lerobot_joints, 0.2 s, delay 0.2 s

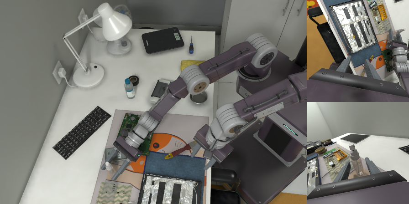R joints 12 86 46 131 27 36, 779 -253 40, 91 16 -38, 17 -98 0, 55. L joints -23 33 79 3 53 -151, 511 -18 206, 22 -13 -97, 12 -98 16, 50. Torso joints 581. Camera 810 236 1109, -29 -50 -82, -80 59 -8
{"right_j1.pos": 11.9, "right_j2.pos": 86.3, "right_j3.pos": 46.3, "right_j4.pos": 131.3, "right_j5.pos": 27.1, "right_j6.pos": 36.2, "right_grip.pos": 50, "left_j1.pos": -22.5, "left_j2.pos": 33.2, "left_j3.pos": 78.7, "left_j4.pos": 2.7, "left_j5.pos": 53.5, "left_j6.pos": -150.9, "left_grip.pos": 45, "t1.pos": 581.3}

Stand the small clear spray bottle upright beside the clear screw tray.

{"right_j1.pos": 13.7, "right_j2.pos": 75.5, "right_j3.pos": 68.1, "right_j4.pos": 141.1, "right_j5.pos": 36.1, "right_j6.pos": 23.3, "right_grip.pos": 63, "left_j1.pos": -22.6, "left_j2.pos": 33.1, "left_j3.pos": 78.9, "left_j4.pos": 2.7, "left_j5.pos": 53.4, "left_j6.pos": -150.9, "left_grip.pos": 45, "t1.pos": 581.3}
